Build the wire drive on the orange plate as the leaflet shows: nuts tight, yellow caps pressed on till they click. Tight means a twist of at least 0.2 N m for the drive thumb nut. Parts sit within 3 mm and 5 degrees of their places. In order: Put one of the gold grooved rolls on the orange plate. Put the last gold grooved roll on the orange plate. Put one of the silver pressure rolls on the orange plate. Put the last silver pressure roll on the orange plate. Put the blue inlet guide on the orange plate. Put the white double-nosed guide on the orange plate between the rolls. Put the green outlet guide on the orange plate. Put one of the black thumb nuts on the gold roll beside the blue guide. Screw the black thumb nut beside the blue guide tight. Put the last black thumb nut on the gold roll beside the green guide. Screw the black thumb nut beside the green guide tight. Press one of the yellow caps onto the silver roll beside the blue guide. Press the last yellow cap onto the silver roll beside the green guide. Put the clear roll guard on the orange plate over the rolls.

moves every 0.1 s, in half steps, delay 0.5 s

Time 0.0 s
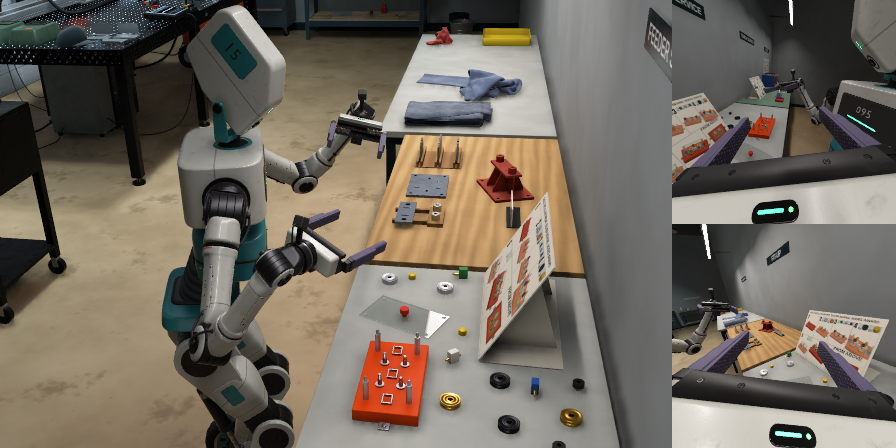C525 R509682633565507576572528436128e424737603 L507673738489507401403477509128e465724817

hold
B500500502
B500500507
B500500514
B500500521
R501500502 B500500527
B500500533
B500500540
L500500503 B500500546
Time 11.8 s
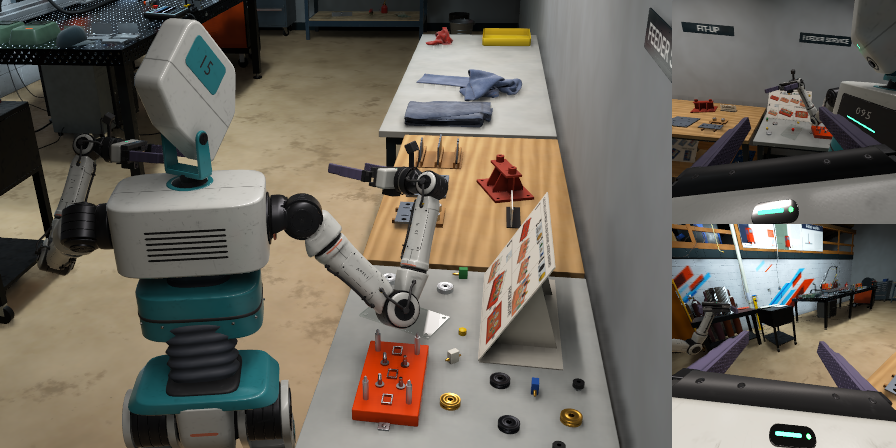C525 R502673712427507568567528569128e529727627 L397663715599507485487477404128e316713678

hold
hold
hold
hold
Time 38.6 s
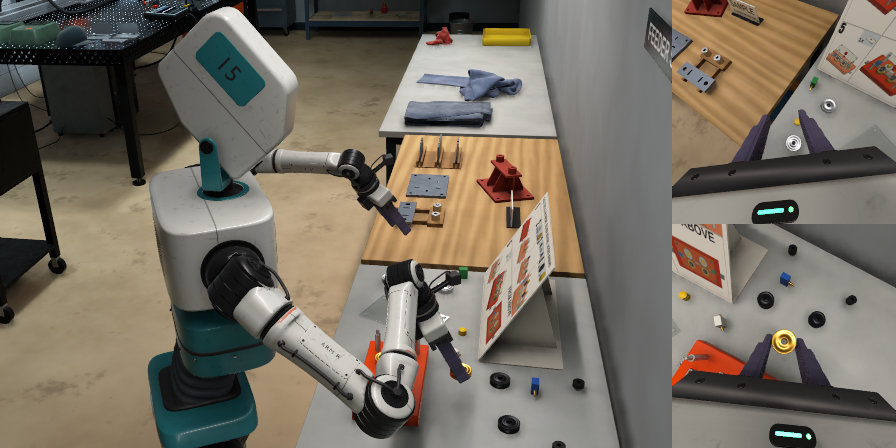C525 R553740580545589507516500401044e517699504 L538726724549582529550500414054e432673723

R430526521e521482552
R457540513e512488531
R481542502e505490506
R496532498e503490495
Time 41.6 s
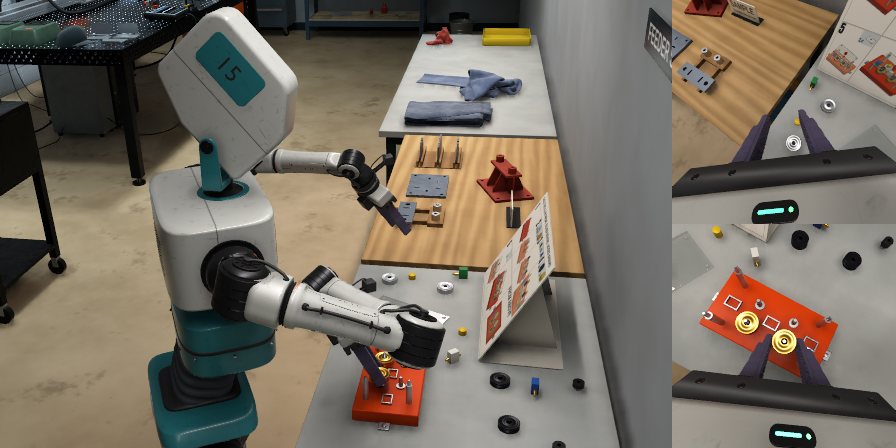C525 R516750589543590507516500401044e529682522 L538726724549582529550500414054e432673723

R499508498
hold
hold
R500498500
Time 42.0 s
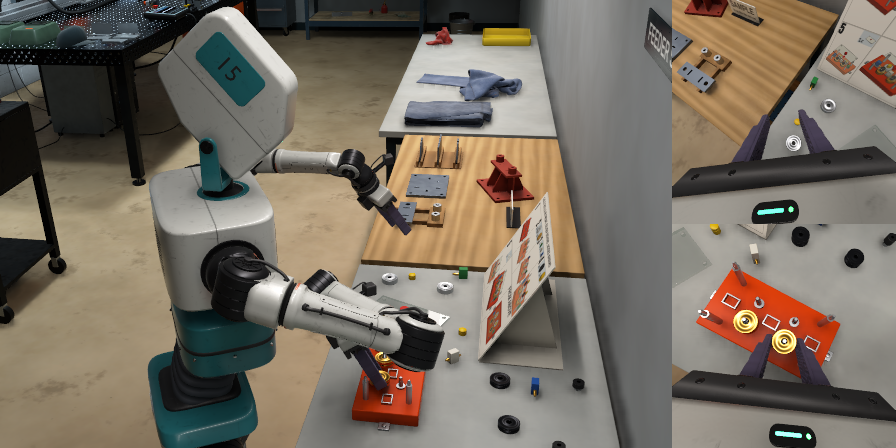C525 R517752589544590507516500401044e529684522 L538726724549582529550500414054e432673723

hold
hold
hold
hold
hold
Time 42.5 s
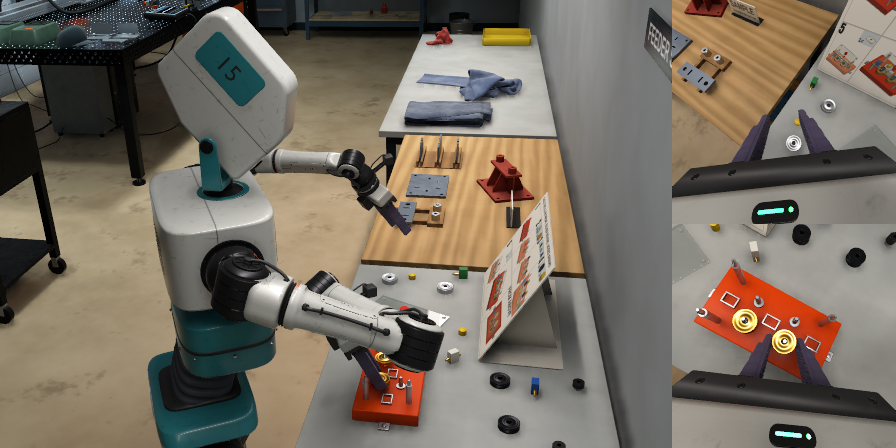C525 R517753589543590506517499401044e529684522 L538726724549582529550500414054e432673723

R499500498500500500514
R499500498502500499510
hold
R497500500499502498500
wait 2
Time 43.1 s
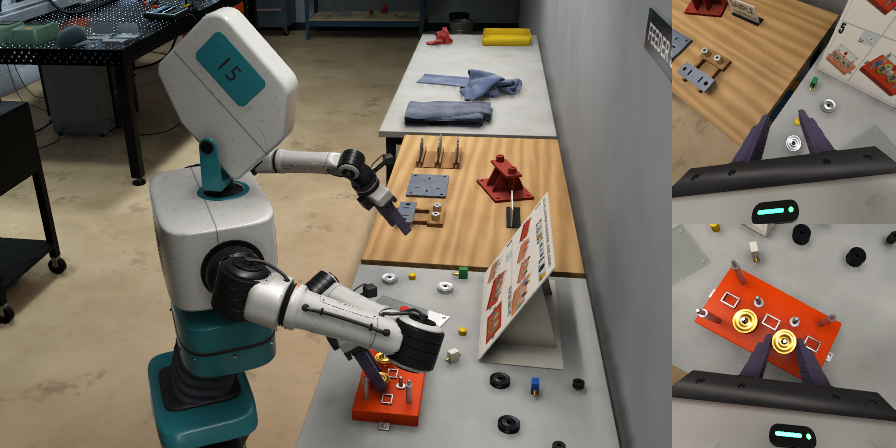C525 R517753589543590507517499401044e529684522 L538726724549582529550500414054e432673723

hold
hold
hold
R496480501501500502500 L493516495500500500509
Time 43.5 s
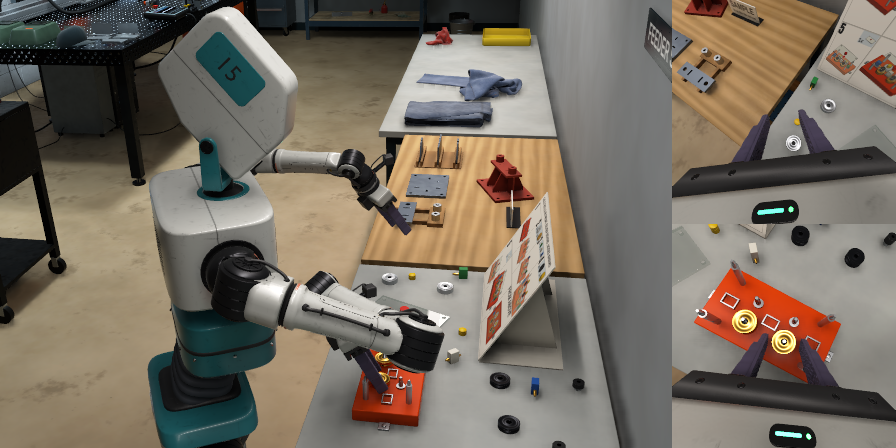C525 R517753588544590506516499401054e529684522 L538726724549582529550500414054e432673723

R497456500 L486534488
R515438496 L478548484
R537436489 L477556480498502501500
R558450470500500497500 L476560479
R572466456 L476560479
R579478448501502494500e475466410 L478550482
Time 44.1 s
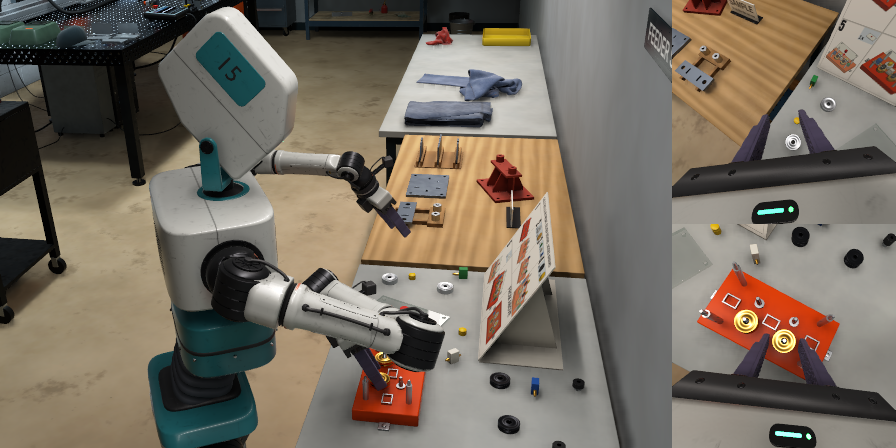C525 R516748588543590507517500401054e530682522 L536729722549582529550501414054e431674723

R582486446501504494500e469470415 L483538485498502501500
R586488448501502494500 L488526491
R586488451501502494500 L493516495
R586486451501502494500 L498508497
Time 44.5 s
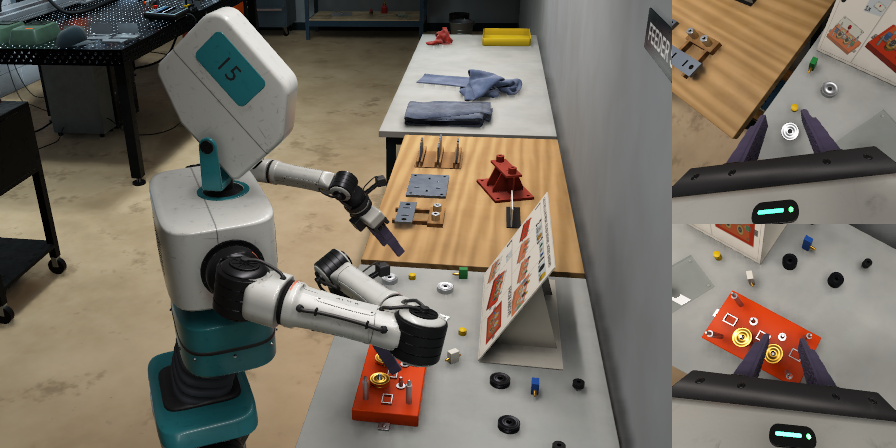C525 R528737582544589507517500401054e528673509 L531742718549582528550500413063e427678723

R586486451501502494500
R587488452501502494500
R587488452501502494500
R586486451501502494500
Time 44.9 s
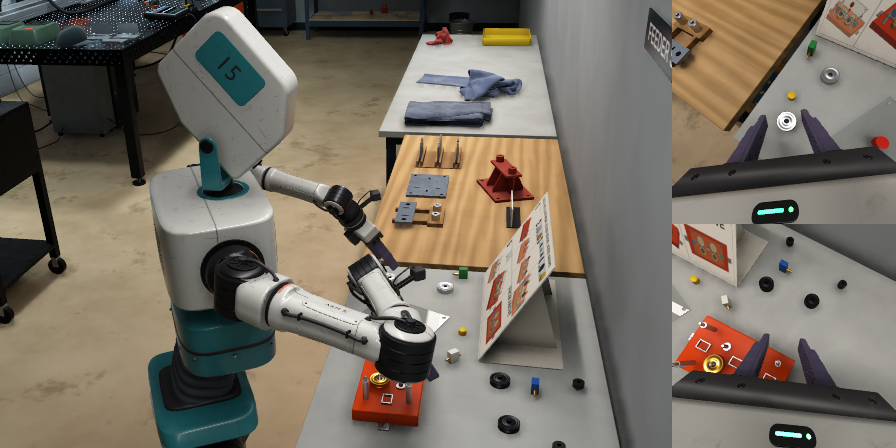C525 R547734571548588507515500401054e521667492 L528749716549583527549500413063e426679723

R584486452501502494500e484486480
R584488452502502493500
R584488452501502494500
R574490458501502494500
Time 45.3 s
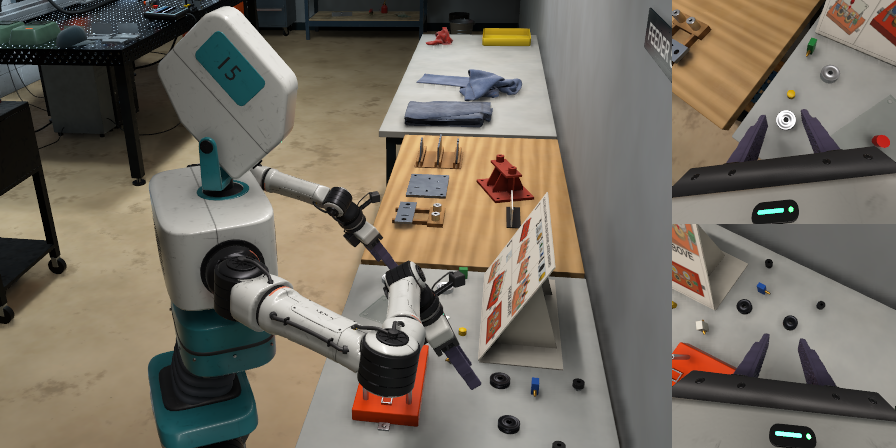C525 R569731559551586507513500401054e515666483 L528749715549583527549500413063e426679722

R561490467
R546492474500502497500
R532494483500502497500
R515498490
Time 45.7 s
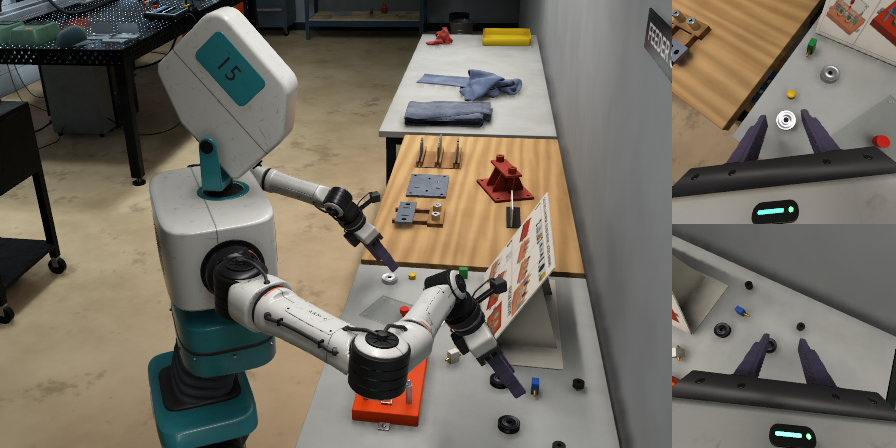C525 R585728549554584507512500401054e512664480 L528749715549583527549500413063e426679723

hold
hold
L503512500
L506526501
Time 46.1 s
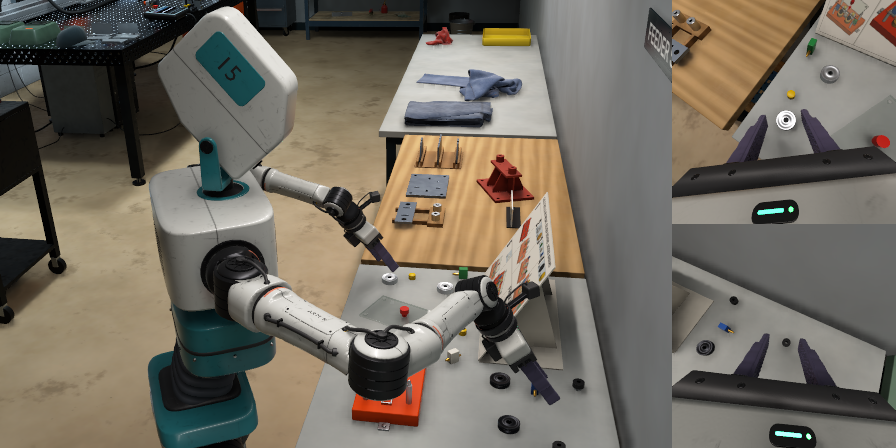C525 R596726543556583507511501401054e512664480 L528749715549583527549500413063e426679723

L507538502
L508544504
L508538504
L508528504
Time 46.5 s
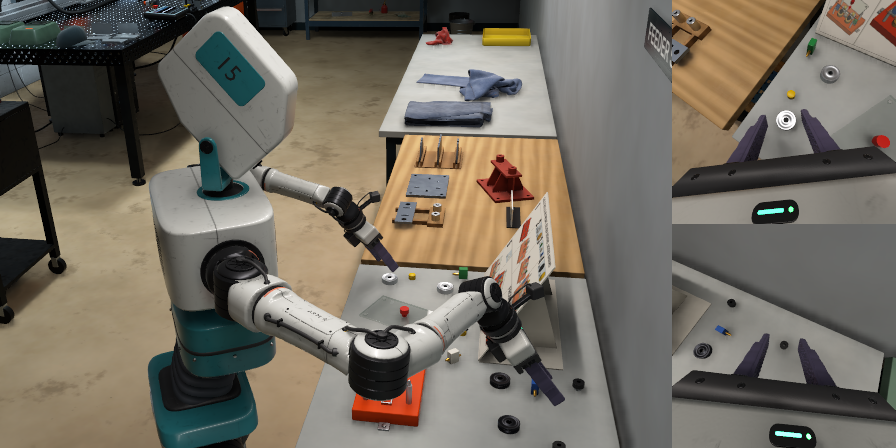C525 R597726543556582507511501401054e512664480 L528750715549583527549500413063e426680722

L504518502
L501510502
hold
hold
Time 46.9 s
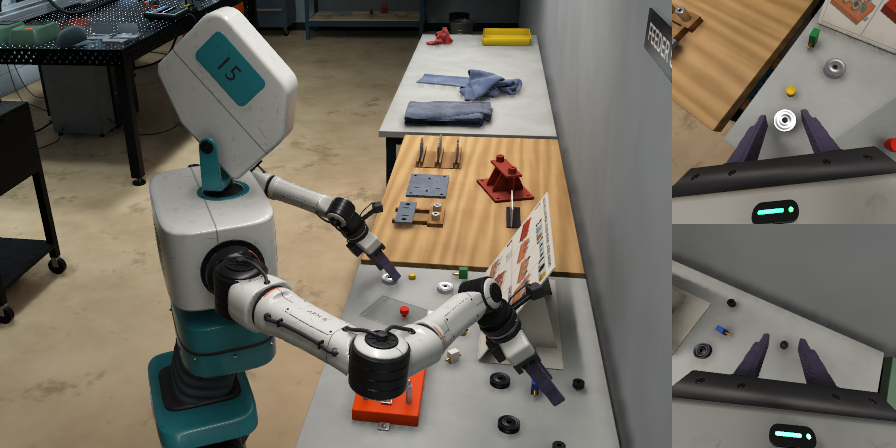C525 R597726543556582506511500401054e512664480 L530759716549583527549500413063e428683721

hold
hold
hold
L500500500500500500460
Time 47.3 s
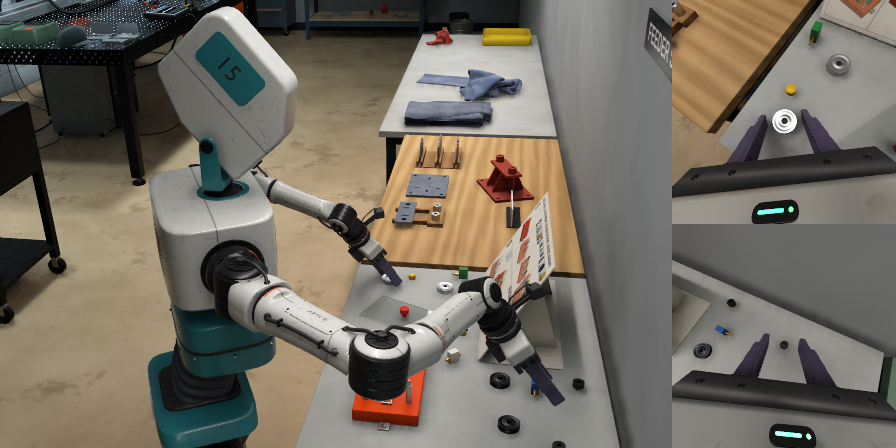C525 R597726543556582506511500401054e512664480 L531761716549583527549500413063e429685721

L500500500500500500460
L500500500500500500460
hold
L500500500500500500460
L500500500500500500490
L500500500500500500490
L500500500500500500490
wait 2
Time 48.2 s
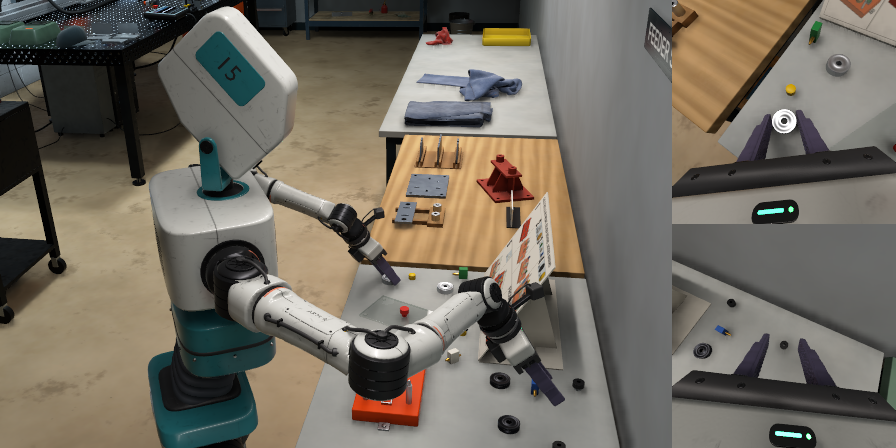C525 R597726543556582506511500401054e512664480 L531761716549583527549500413044e429685721

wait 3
L501478494
L500458484500502500500
L502458458502508499500e505484503
L502468428500514500500
L504474408500516500500
L503476401500518500500
L504478398500520500500
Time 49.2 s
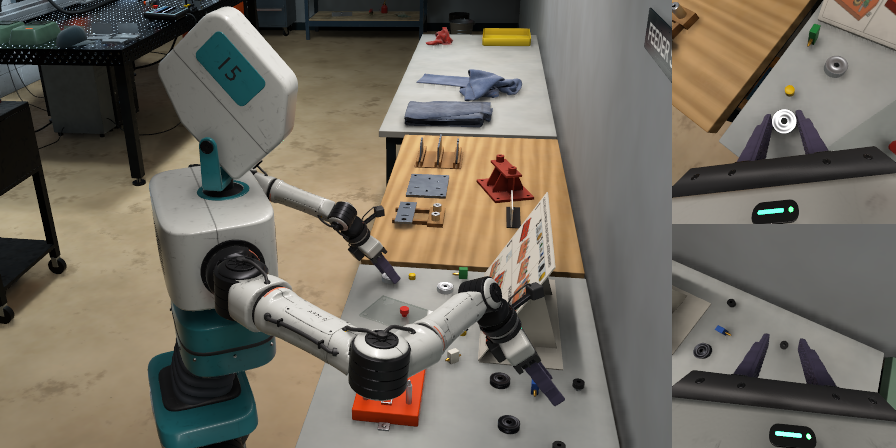C525 R597726543556582506511500401054e512664480 L531757715549583527548500412044e429683721

L504478398500518500500
L504478398500518500500e543508487
L502478399500518500500
L501480398498518501500
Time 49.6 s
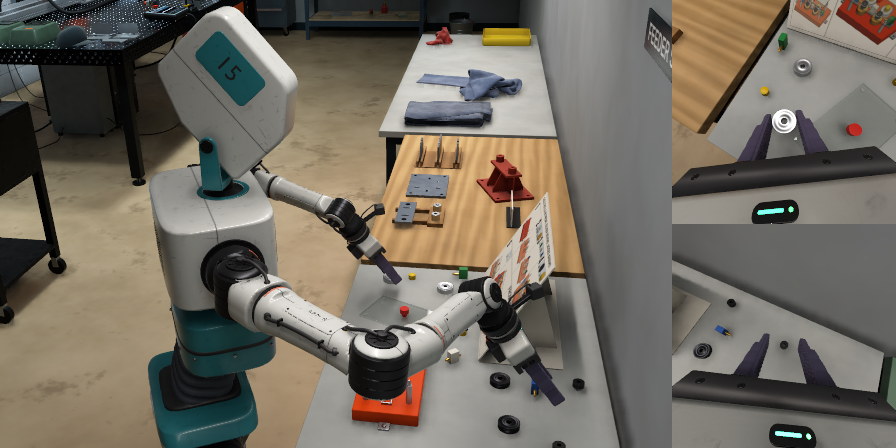C525 R597726543556582506511500401054e512664480 L531750693552583520536500407044e433683720

L501480398498520501500
L502478399500520500500
L502478399500518500500e558510464
L503478396499518498500e560506460
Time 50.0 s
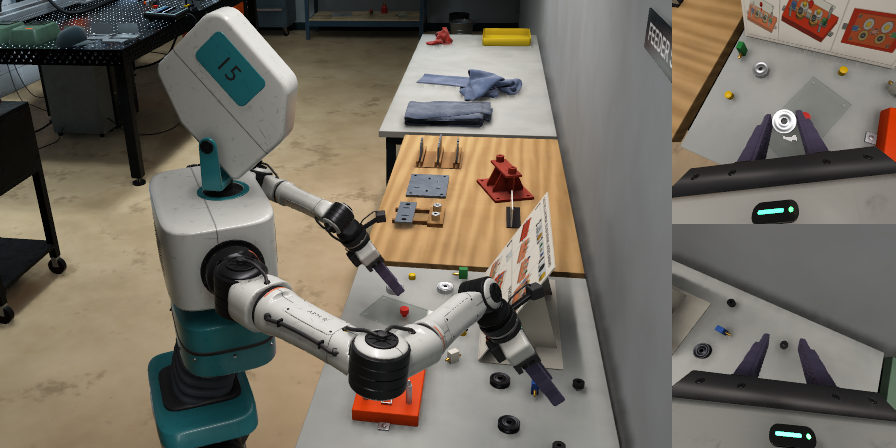C525 R597727543556582506511500401054e512664480 L532746673554583514524501403044e442686717

L501478398499520498500e560506453
L502478399500520500500e560504450
L502478399498518501500e561502445
L501478398498518501500e559500439
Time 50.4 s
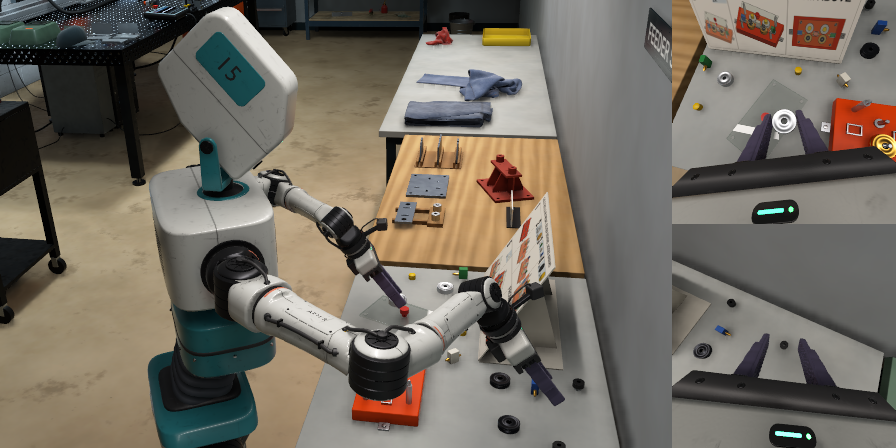C525 R597726543556582506511500401054e512664480 L533741650555583506510500400044e455689710

L499484399499518498500e552500439
L501506413499516498500
L501528433499514498500
L499542460
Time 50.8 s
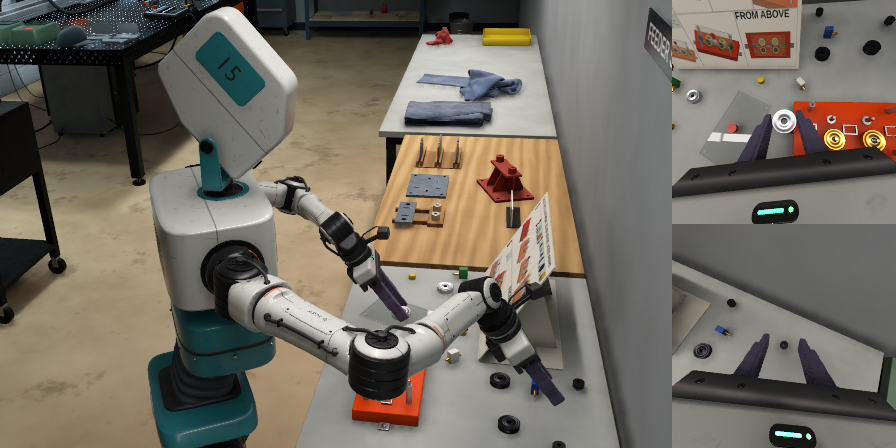C525 R597727543556582506511500401054e512664480 L533736627556583497495500400044e469690698

L500544484
L499532496500502500500
L500516500
L498506501
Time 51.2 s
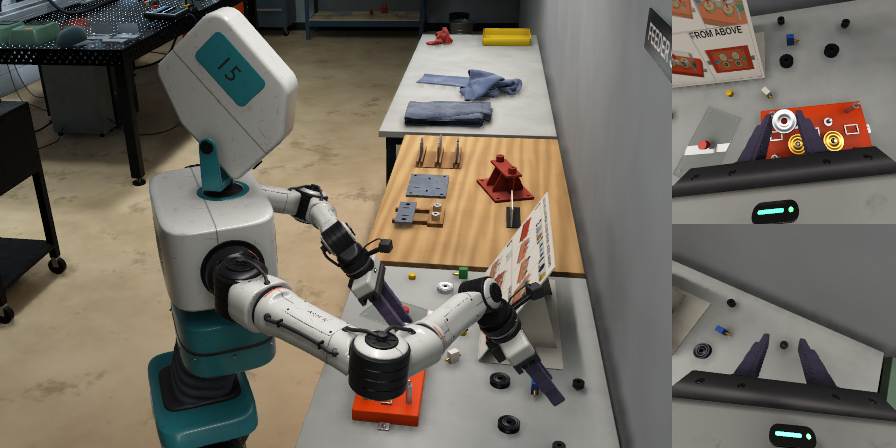C525 R597726543556582506511500401054e512664480 L533738608555583491483500401044e477692686

hold
hold
hold
hold
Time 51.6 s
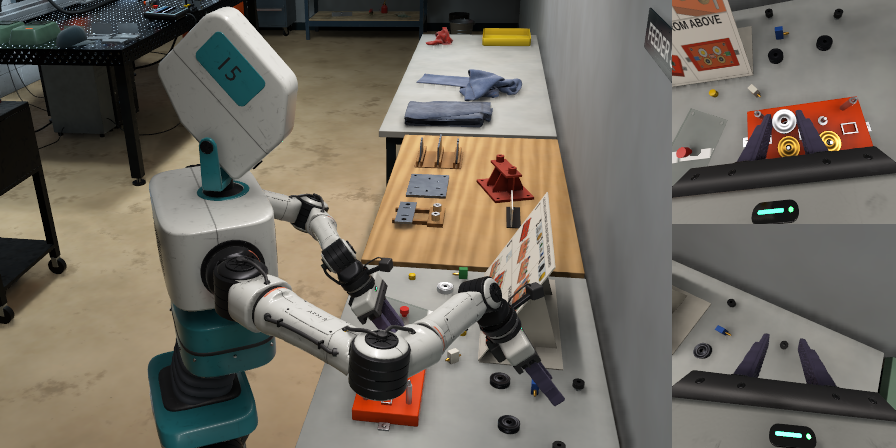C525 R597726543556582506511500401054e512664480 L534745606555583490481500402044e476695685

L500500500
L500504500498500501500
L499506498
L500506500
L498506501
L498508501
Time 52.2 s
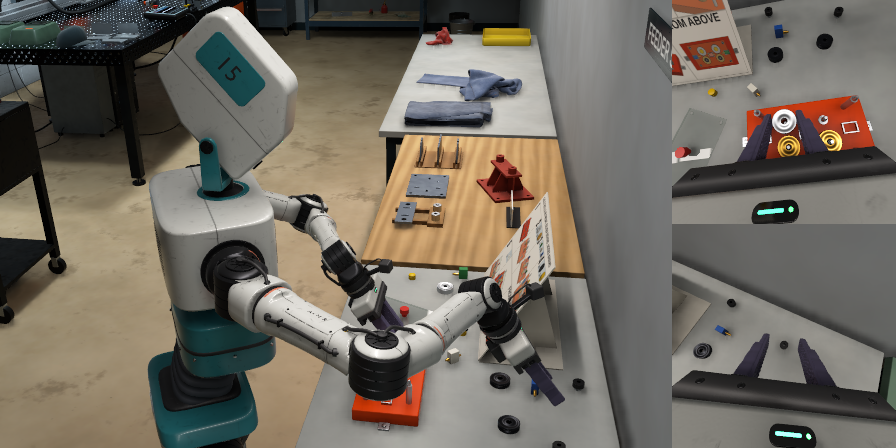C525 R597726543556582506511500401054e512664480 L533745606555583490481500402044e476696685

L500508500
L500508500
L500510500
L500510500
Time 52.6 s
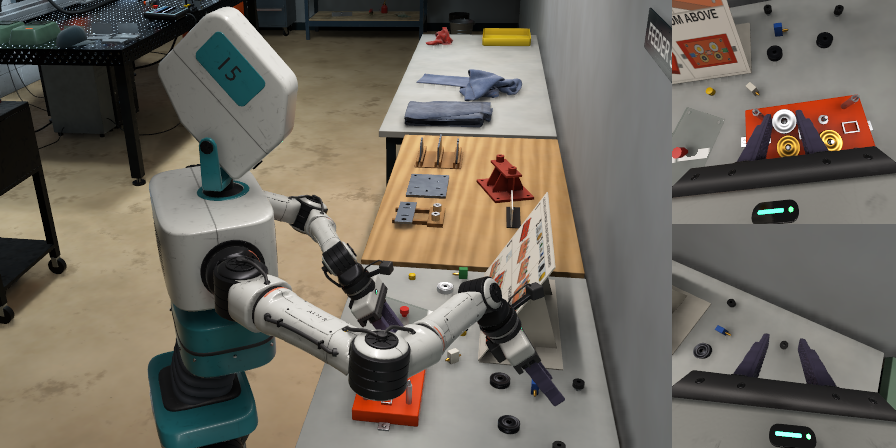C525 R597726543556582506511500401054e512664480 L533747606555583489481499402044e476696685

L500508500
L500508500
L500510500
L500510500
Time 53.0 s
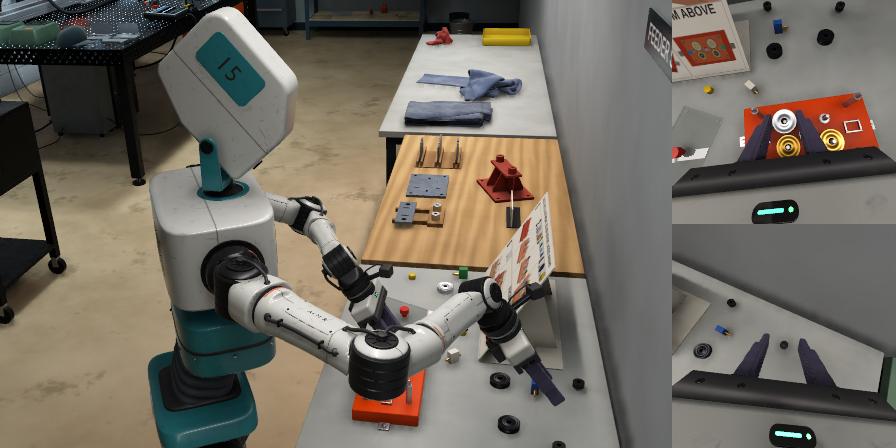C525 R597726543556582506511500401054e512664480 L533749606555583489481499402044e475697685

L500508500
L500508500
L498508501
hold
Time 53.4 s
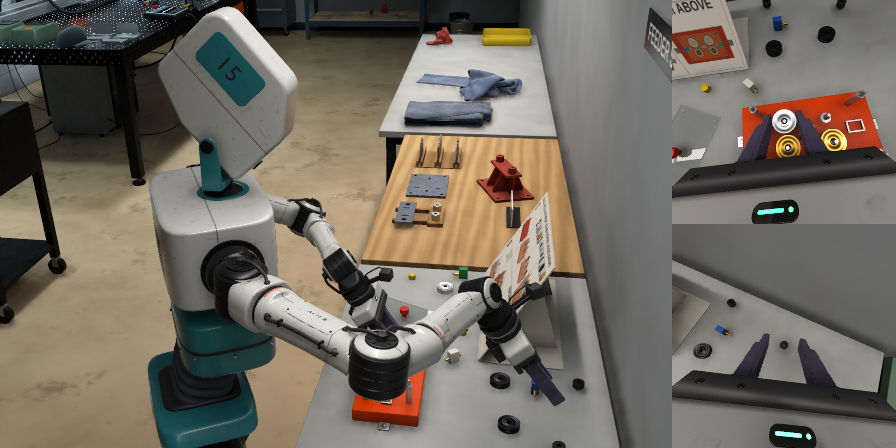C525 R597726543556582507511500401054e512664480 L533751606555583489481499402044e475698685

L498504501501498502500
hold
hold
L500500500500500500500
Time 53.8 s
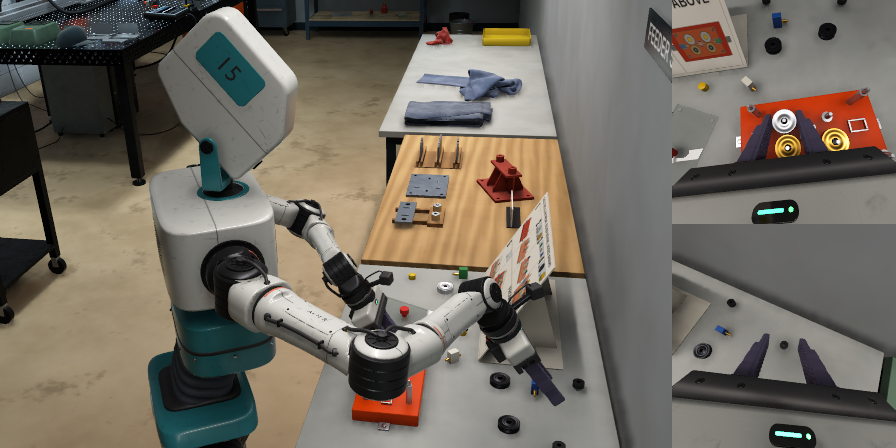C525 R597726543556582507511500401054e512664480 L533753606555583489481499402044e474699685

hold
hold
hold
hold
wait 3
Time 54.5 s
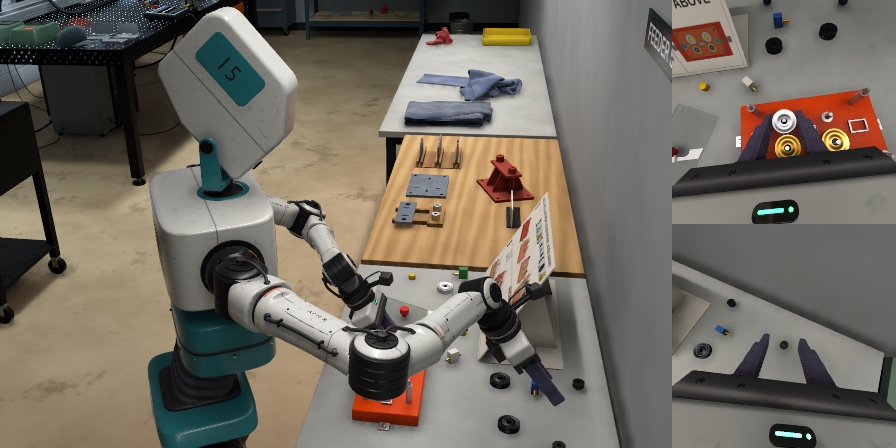C525 R597726543556582507511500401054e512664480 L533753606555583490482500402044e474699685

L500500500500500500514
L500500500500500500510
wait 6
L497480502
L493462511
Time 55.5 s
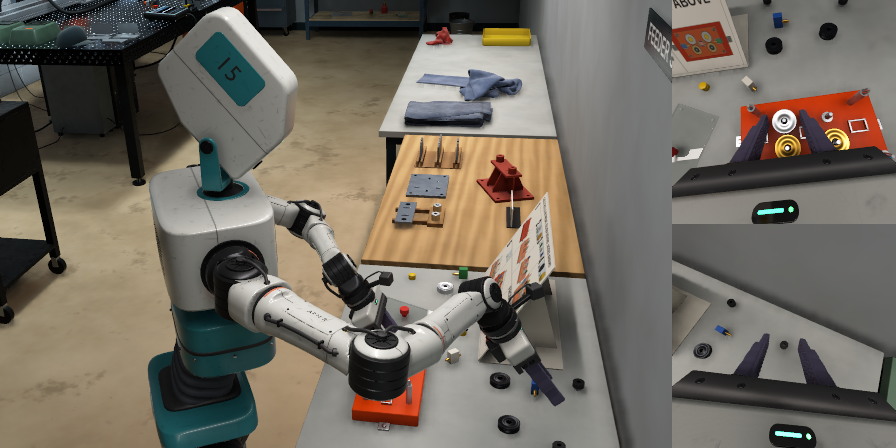C525 R597726543556582507511500401054e512664480 L533753606555583490482500402054e474699685

L491462537500494500500
L492470565500486500500
L493486585500482500500
L497502596501482502500
L505508600501482502500
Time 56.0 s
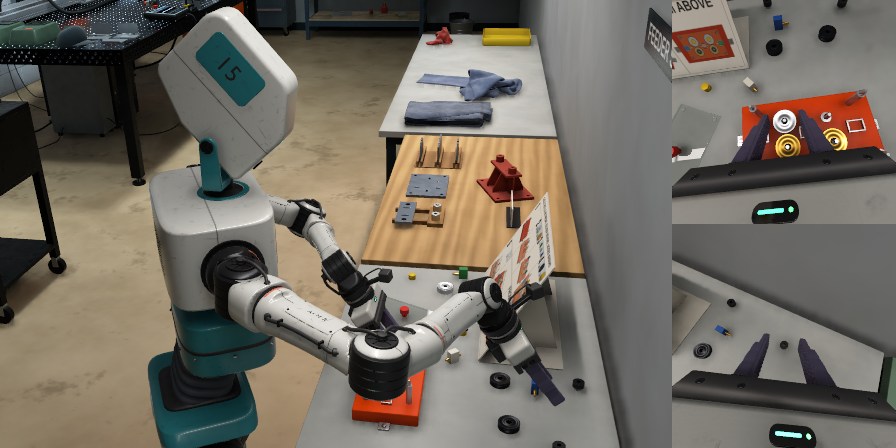C525 R597726543556582507511500401054e512664480 L532748607555583490482500402054e475698686

L514508599500482500500e455482550
L524508596500482500500
L531506595500484500500
L534506592500486500500
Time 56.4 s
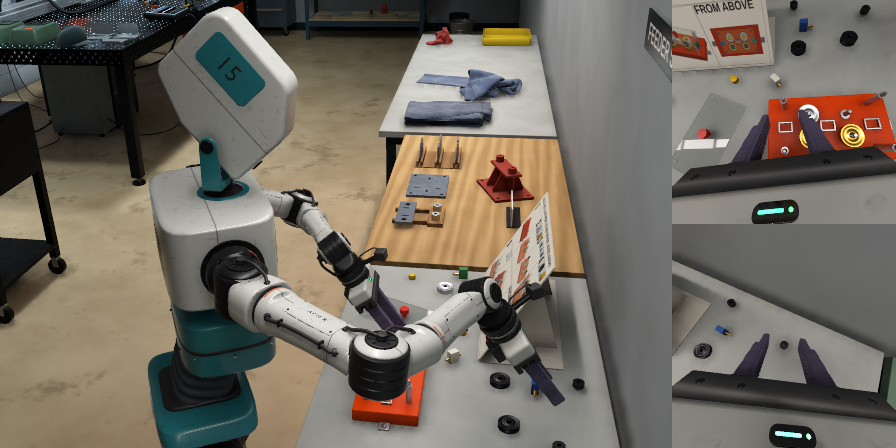C525 R597726543556582507511501401054e512664480 L531745624556583497494500400054e467695697

L536506591500486500500
L539506592500486500500
L543504591502488499500
L546504588502488499500
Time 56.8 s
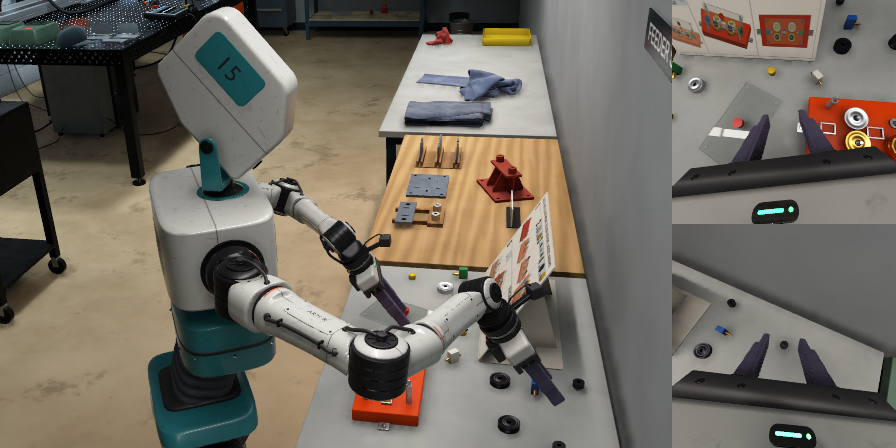C525 R597726543556582507511501401054e512664480 L536746646555583504507500400054e458691707

L548504584500488500500e502484506
L550504583500488500500
L553504583502490499500
L549504579502490499500
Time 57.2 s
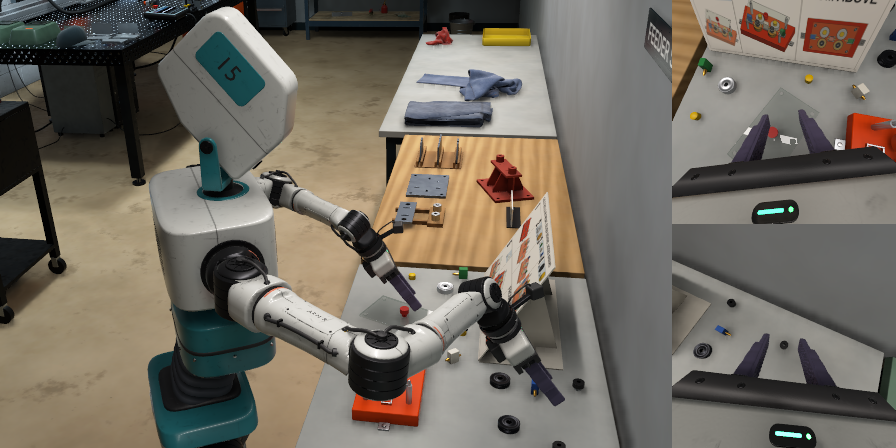C525 R597726543556582507511500401054e512664480 L544748667555583509517500402054e452689711

L544502572500490500500
L537502557500492500500
L527502545502494499500
L518500529
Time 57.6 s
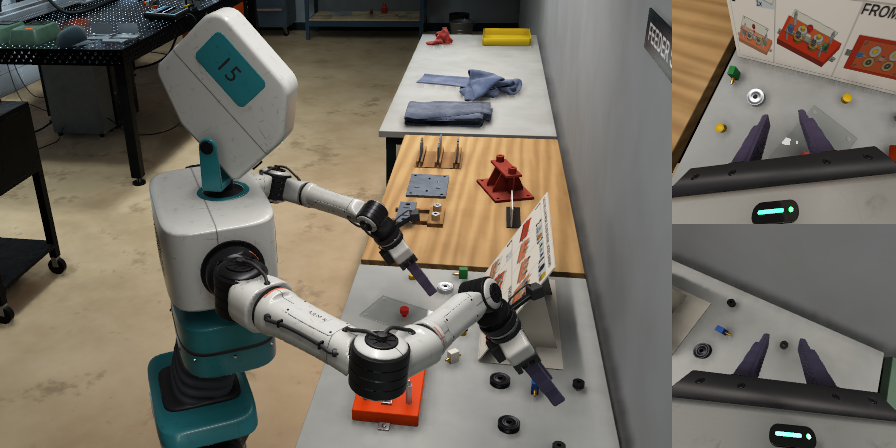C525 R597726543556582506511500401054e512664480 L556749686554583514526500403054e454686712

L511500517
L506500508500498500500
hold
hold
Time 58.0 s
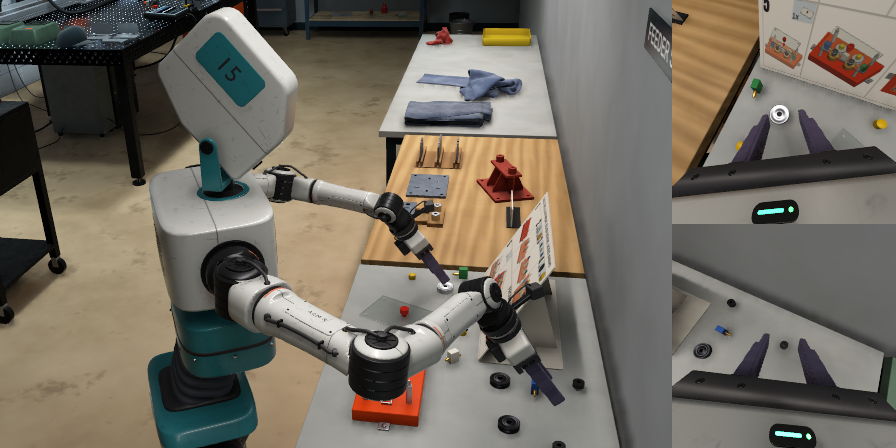C525 R597726543556582506511500401054e512664480 L564750699552583517532500405054e457686710

hold
hold
L503522500502500499509
L507542499
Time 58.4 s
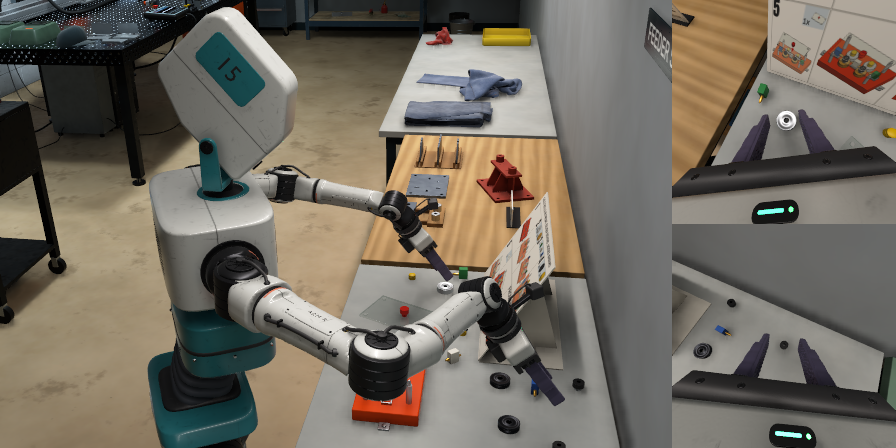C525 R597726543556582507511500401054e512664480 L566750702552583518533500406054e458685709

L509548498
L510542503
L508528501499500498500
L504516502
L503506500
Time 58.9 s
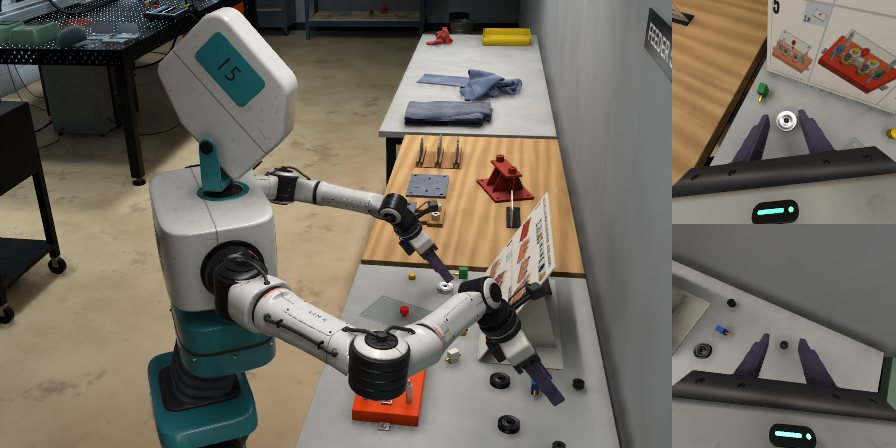C525 R597726543556582506511500401054e512664480 L566754701553583519533500406054e459687708

hold
hold
hold
hold
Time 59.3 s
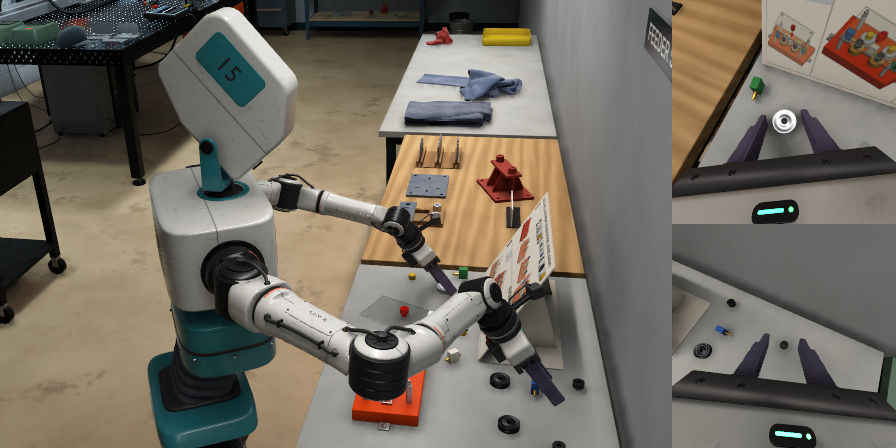C525 R597726543556582506511500401054e512664480 L568761702553583518533500406063e460690706

L500500500500500500460
L500500500500500500460
L500500500500500500460
hold
L500500500500500500460
L500500500500500500490
L500500500500500500490
L500500500500500500490
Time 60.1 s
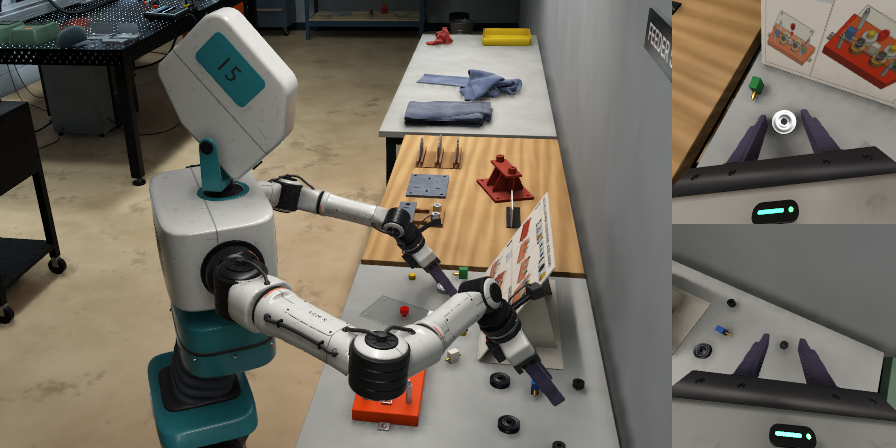C525 R597726543556582506511500401054e512664480 L568761702553583518533500406053e460690705

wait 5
L499476498
L497452492500502500500
L491438469500504500500
L481442444500508500500
L474456421500510500500e493484511
L467472406500512500500e498492504
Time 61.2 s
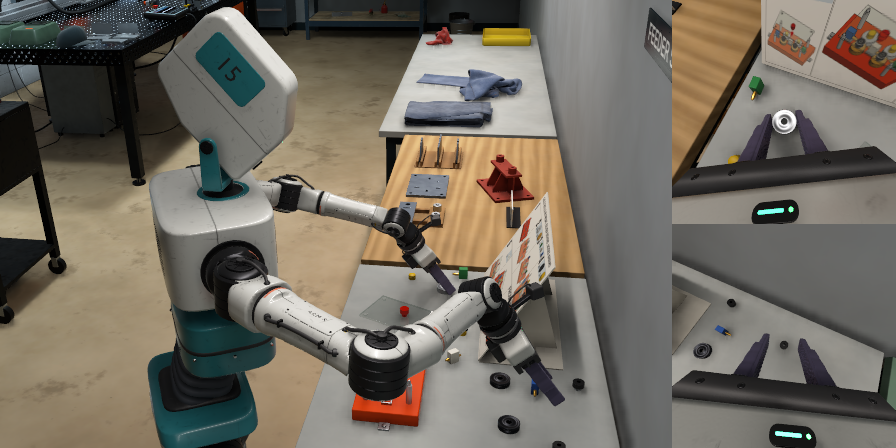C525 R597726543556582506511500401054e512664480 L568761702553583518533500406043e460690706

L465478398500514500500e508496497
L466478395498514501500
L466478395500514500500
L467480396500514500500
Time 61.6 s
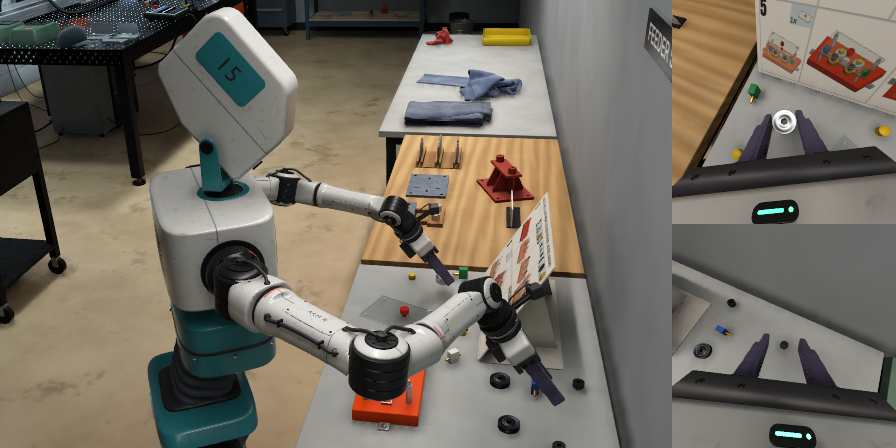C525 R597726543556582507511500401054e512664480 L565748693554582516529500404043e459686709

L465480398498514501500
L465478398498514501500
L465478398500514500500
L465478398500512500500
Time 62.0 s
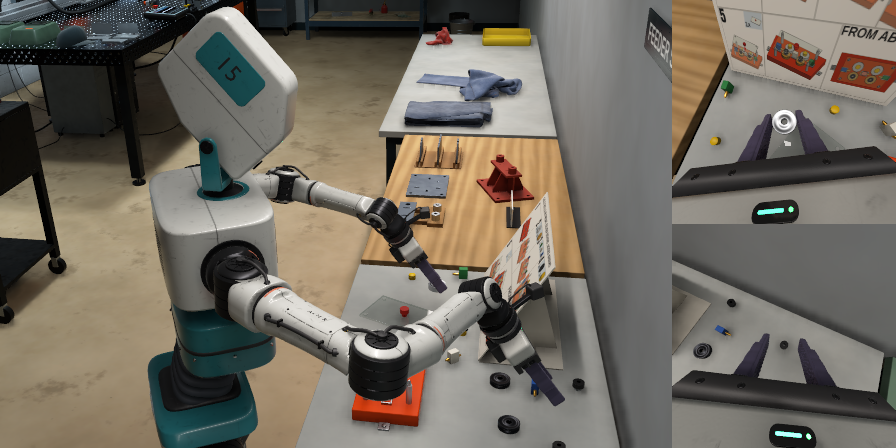C525 R597726543556582506511500401054e512664480 L557742667556582510518500402043e460686708

L465478398500512500500e542498459
L465480398500514500500
L465478398500514500500
L465478398498514501500
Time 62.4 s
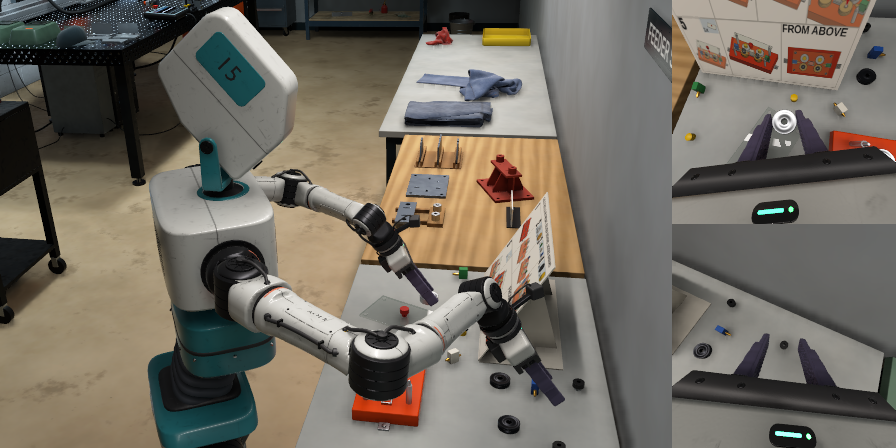C525 R597726543556582506511500401054e512664480 L549738644556583504507500400043e466687702

L465478398500514503500
L464480399500514500500
L464490399500514500500
L466504402500512500500
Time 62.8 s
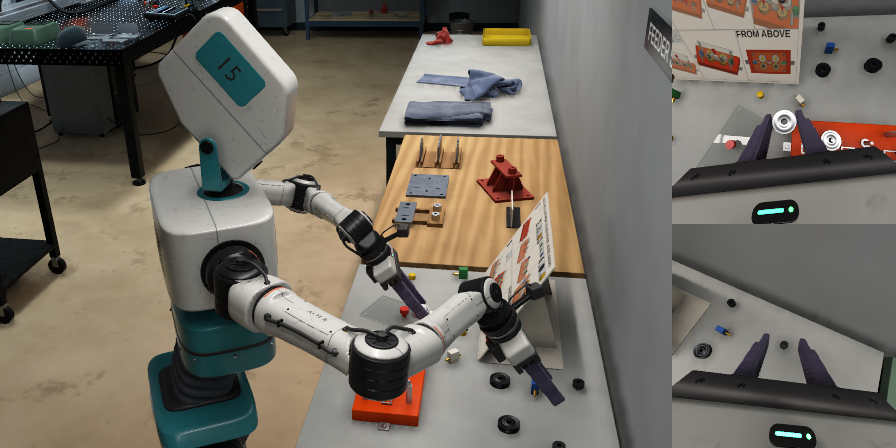C525 R597726543556582506511500401054e512664480 L542734624557582499498500400043e476687692

L475532423500510500500
L483558450497508500500
L490564477
L495552494
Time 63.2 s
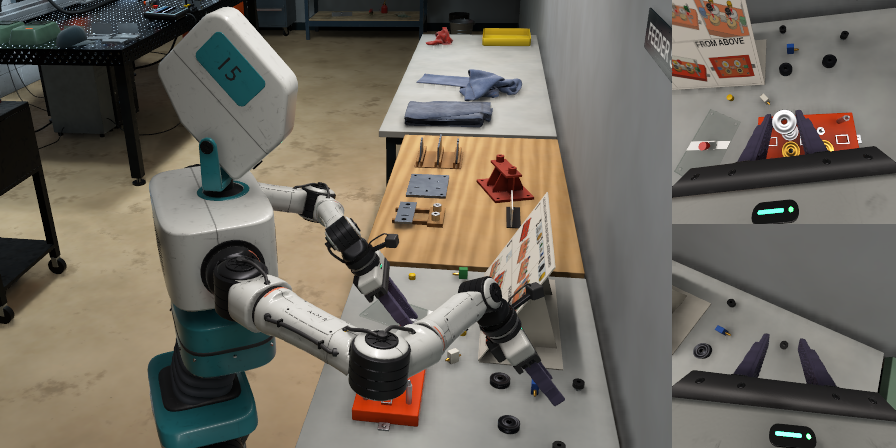C525 R597726543556582506511500401054e512664480 L534729601556583494488500401043e485688676

L500534500
L500520500
hold
hold
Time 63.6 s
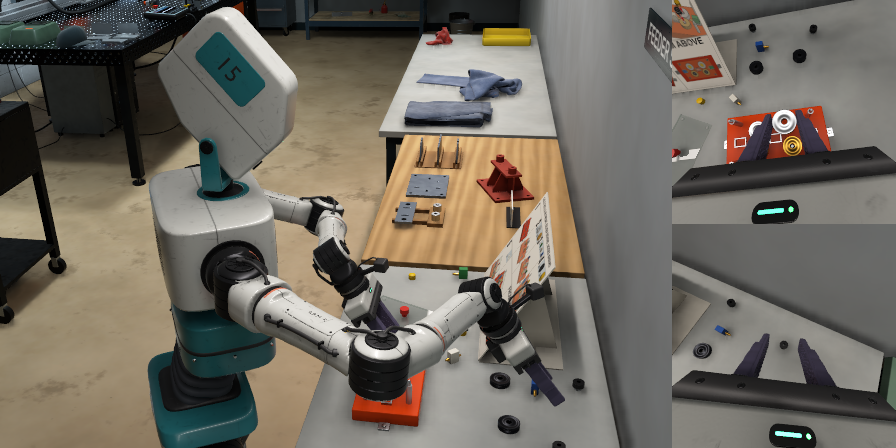C525 R597726543556582506511500401054e512664480 L529740586555583489481500402043e486693668

hold
hold
hold
L501500502
